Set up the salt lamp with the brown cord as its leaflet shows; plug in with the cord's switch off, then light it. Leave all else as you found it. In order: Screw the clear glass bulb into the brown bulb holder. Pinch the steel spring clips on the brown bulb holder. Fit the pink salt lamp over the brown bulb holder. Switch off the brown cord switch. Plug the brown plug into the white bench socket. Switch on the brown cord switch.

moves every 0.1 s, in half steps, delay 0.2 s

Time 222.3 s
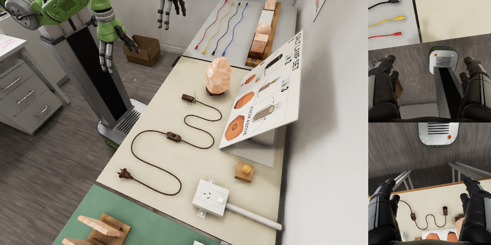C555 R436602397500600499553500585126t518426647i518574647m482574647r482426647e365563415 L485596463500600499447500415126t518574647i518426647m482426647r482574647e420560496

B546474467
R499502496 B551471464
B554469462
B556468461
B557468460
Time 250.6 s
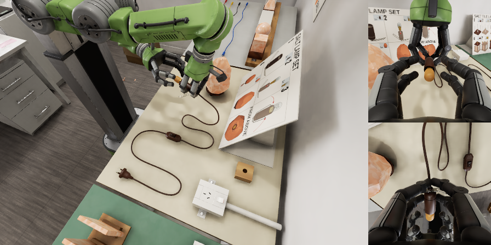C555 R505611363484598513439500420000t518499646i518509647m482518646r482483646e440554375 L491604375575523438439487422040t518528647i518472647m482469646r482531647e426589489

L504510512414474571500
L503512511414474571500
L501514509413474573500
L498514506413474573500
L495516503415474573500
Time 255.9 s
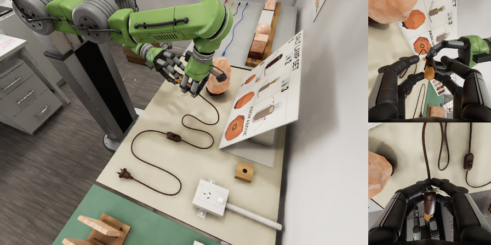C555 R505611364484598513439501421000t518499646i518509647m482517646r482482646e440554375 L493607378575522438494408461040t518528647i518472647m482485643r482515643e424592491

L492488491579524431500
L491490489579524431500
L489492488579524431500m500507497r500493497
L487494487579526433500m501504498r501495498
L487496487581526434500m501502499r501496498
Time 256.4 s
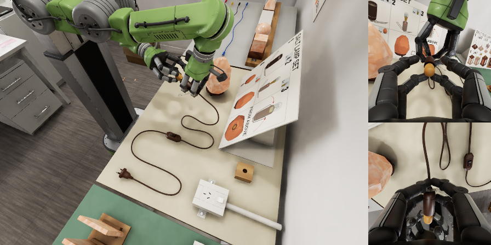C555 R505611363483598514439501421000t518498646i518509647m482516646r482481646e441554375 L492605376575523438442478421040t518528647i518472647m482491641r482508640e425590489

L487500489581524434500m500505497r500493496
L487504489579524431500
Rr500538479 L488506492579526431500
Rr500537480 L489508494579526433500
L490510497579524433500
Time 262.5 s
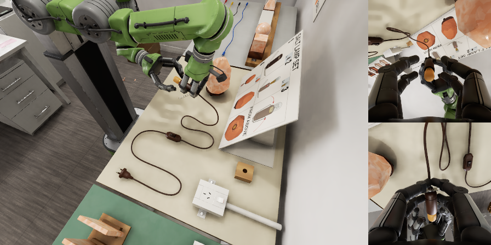C555 R505611363484598513439500421000t518499646i518509647m482520647r482485645e440554375 L489612376580522444560463571040t518529647i518472647m482468646r482531646e427593487

hold
L497500501499500502500
hold
hold
Lm500507500r500493500
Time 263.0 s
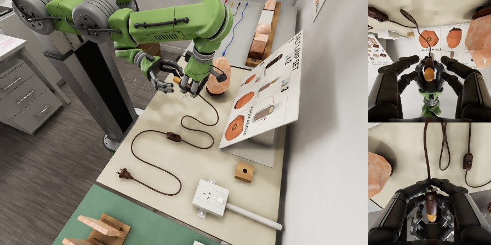C555 R505611363483598513439500421000t518499646i518509647m482520647r482485645e440554375 L488612375580522444559493581040t518529647i518472647m482468646r482531646e427594487

Lm500508501r500492501
Lm500515496r500485496
Lm500515496r500485496
Lm500515495r500485495
Lm500514494r500486494
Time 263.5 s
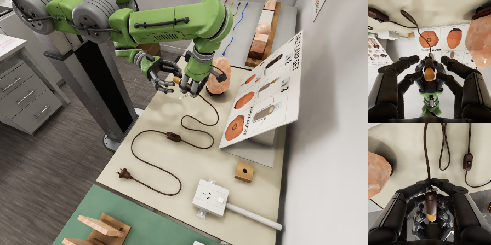C555 R505611363483598513439500421000t518499646i518509647m482520647r482485645e440554375 L488612375580523444559493581040t518529647i518472647m482480645r482520645e427594487

Lm500514494r500486494
Rm500459476
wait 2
L501498503516504489500
L504498506536510474500
L508496509555516459500
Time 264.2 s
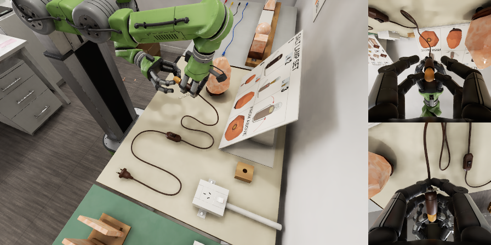C555 R505611363483598513439500421000t518499646i518509647m482520647r482485645e440554375 L488612375580523444559492580040t518529647i518472647m482484643r482516644e427594486

L510492509572522448500
L507490511580522442500
L508488509580522442500
L506488506582522443500
L505486504583524441500
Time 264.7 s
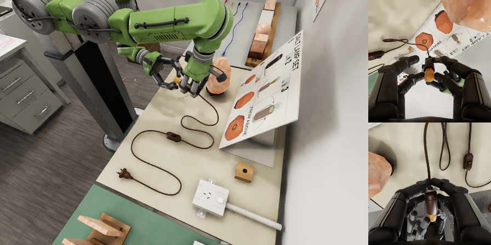C555 R505611363484598513439500421000t518499646i518509647m482520647r482485645e440554375 L491611377580522444552427545040t518529647i518472647m482484643r482516643e426593488

L504484501583524441500
L503484499581522440500
L499484496580522442500e502500492
L498484493582524443500e501502492
L497486491583524441500
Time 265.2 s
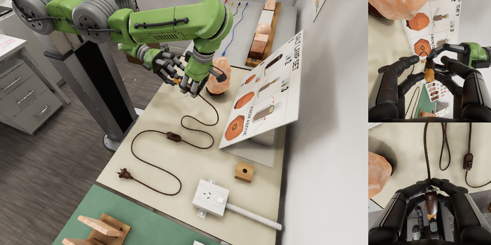C555 R505611363484598513439500421000t518499646i518509647m482520647r482485645e440554375 L492607378580522444505405469040t518529647i518472647m482484643r482516643e426592488

L495488490581524440500
L493490489580522442500
L493492489582522443500
L491496489583524441500
L489498488580524442500
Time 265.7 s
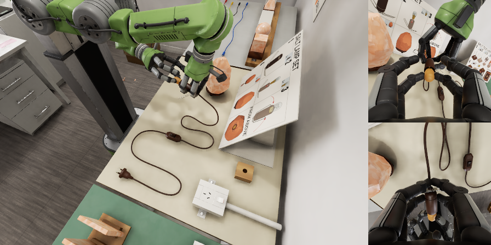C555 R505611363484598513439500421000t518499646i518509647m482520647r482485645e440554375 L491604375580523444454462420040t518529647i518472647m482484643r482516643e427591486

L489500488580522442500
L491504489580522442500
L490508491582524443500
L490510492582524443500
L491510495580524442500
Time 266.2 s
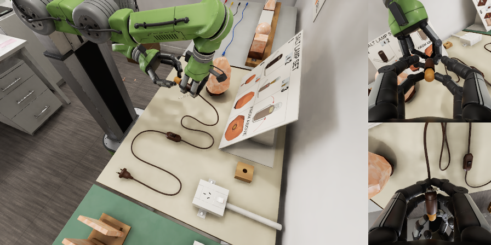C555 R505611363484598513439500421000t518499646i518509647m482520647r482485645e440554375 L489604371580522444442551437040t518529647i518472647m482484643r482516643e427589483

Rr500536479 L492512498580524442500
L494514498580524442500e501498496
L496514501580522442500e501500498
L497514503582522443500
L498514506579522446500
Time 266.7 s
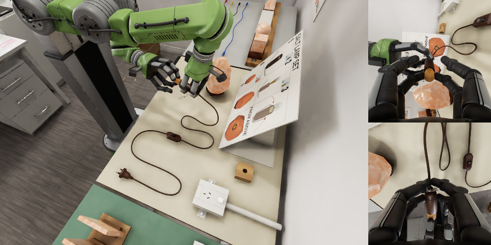C555 R505611363484598513439500421000t518499646i518509647m482520647r482485645e440554375 L487608370580522444478597508040t518529647i518472647m482484643r482516643e428587482

L500510506563518455500
L500506506547514467500
L499502504525508483500
hold
hold
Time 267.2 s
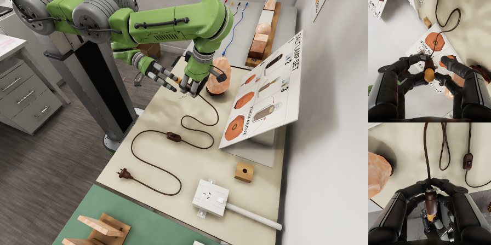C555 R505611363484598513439500421000t518499646i518509647m482520647r482485645e440554375 L487611371580522444521576561040t518529647i518472647m482484643r482516643e427586482

Lm500493500r500507500
Lm500493498r500507498
hold
Lm500490500r500510500
Lm500489503r500511503
Lm500494503r500506503
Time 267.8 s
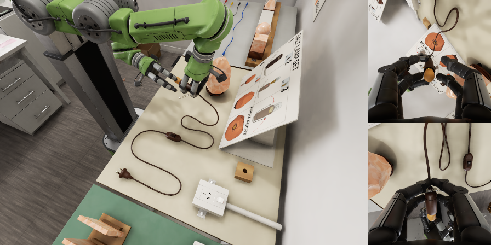C555 R505611363484598513439500421000t518499646i518509647m482520647r482485645e440554375 L487611371579523444522576561040t518529647i518472647m482478641r482522641e427585482

Lm500498503r500502503
Lm500499502r500501502
Lm500499502r500501502
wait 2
L498496499484494511500
L497492497462488527500
L497488497439484543500
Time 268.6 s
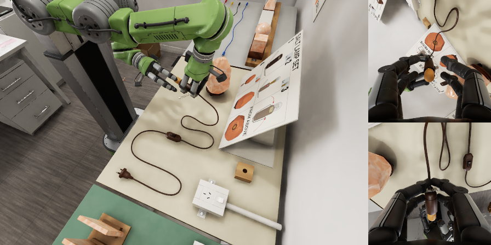C555 R505611363483598513439500421000t518499646i518509647m482520647r482485645e440554375 L487611371579523444521577560040t518529647i518472647m482468647r482531647e427585482

L497484497424478553500
L499482497416476559500
L500482500415476560500
L503482503415476560500
L504484506415476560500
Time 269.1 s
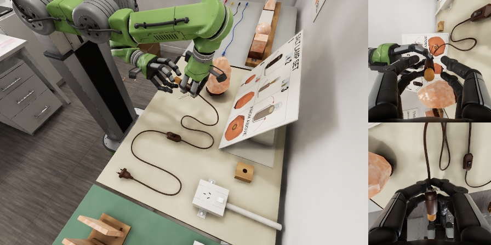C555 R505611363484598513439500421000t518499646i518509647m482520647r482485645e440554375 L487608370580522444474596501040t518529647i518472647m482468647r482531647e428587482

L508488509413476560500
L509490511412476562500
L509490511415476560500
L508494513415476560500
L508498515415474560500
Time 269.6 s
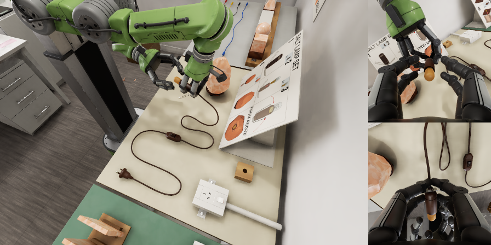C555 R505611363484598513439500421000t518499646i518509647m482520647r482485645e440554375 L489604372579522443439539431040t518529647i518472647m482468647r482531647e427589483

L508500515415474560500
L506504515415476560500
L504508514413476560500
L503510511415474560500
L503512511414476562500
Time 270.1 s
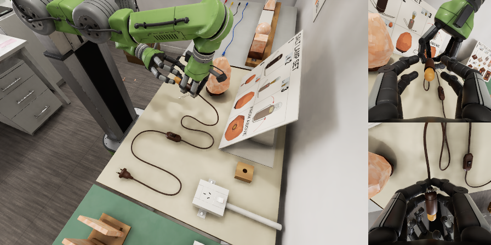C555 R505611363484598513439500421000t518499646i518509647m482520647r482485645e440554375 L491604376579523443462446425040t518529647i518472647m482468647r482531647e426591486

L499512508412476562500
L498514506413474560500
L495514503415474560500
L493514502415476560500
L492514499415476560500
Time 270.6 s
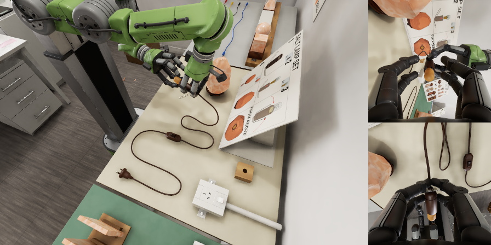C555 R505611363484598513439500421000t518499646i518509647m482520647r482485645e440554375 L492608378580522444520403490040t518529647i518472647m482468647r482531647e426592488

L491512495414476562500
L490510492414476562500
L488508492417476559500
L490504492432480547500
L491504495451486534500
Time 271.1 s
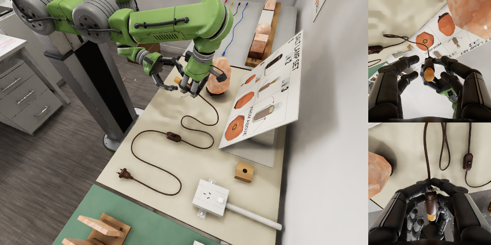C555 R505611363484598513439500421000t518499646i518509647m482520647r482485645e440554375 L490612376580523444559450563040t518529647i518472647m482468647r482531647e426594488

L495500496473494518500
hold
L499498502499500502500
L499500502500500500500
L497500501
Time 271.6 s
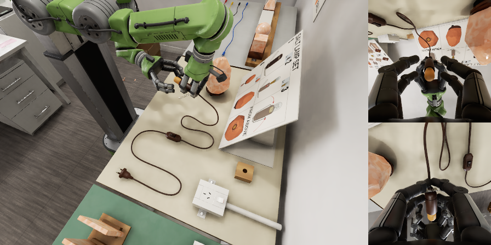C555 R505611363484598513439500421000t518499646i518509647m482520647r482485645e440554375 L489612375580522444560485579040t518529647i518472647m482468647r482531647e427594486

hold
L497498501m500509500r500491500
Lm500510500r500490500
Lm500515496r500485496
Lm500515495r500485495
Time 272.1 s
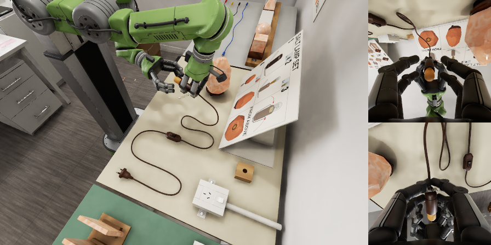C555 R505611363483598513439500421000t518499646i518509647m482520647r482485645e440554375 L489612375580522444560485579040t518529647i518472647m482473647r482527647e427594486

Lm500515495r500485495
Lm500514494r500486494
Lm500514494r500486494
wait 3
L501498504516504489500
L506498506536510474500
